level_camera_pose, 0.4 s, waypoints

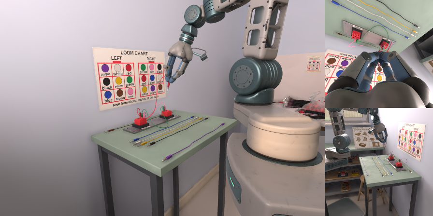R 37 39 786, -39 91 13, -83 -28 -48, 0, tips 0 -7 160, 8 0 160, 0 11 161, -12 0 161. Base. Camera 1120, -1 22 98, 100 4 0
R509510447461591513417472452000t500500500i500500500m500500500r500500500 B500500500

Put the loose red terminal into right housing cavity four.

R507520480466594499436476427000t500511494i486500492m500485492r516500492
